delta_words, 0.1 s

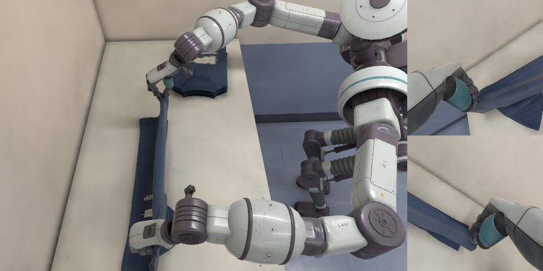R -171 876 874, -3 100 0, -100 -3 -4, 0, tips 20 44 153, 30 60 154, 7 61 154. L -146 879 273, -2 100 -1, 100 2 5, 0, tips 21 -43 154, 29 -63 155, 6 -63 154. Base. Camera 1049, 0 79 61, 100 0 0

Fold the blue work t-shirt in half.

R right 14 down 16 away 1 tipaway 0t506532487i499480491m500491495 L right 14 down 16 tipaway 0t504463485i500523490m501509495
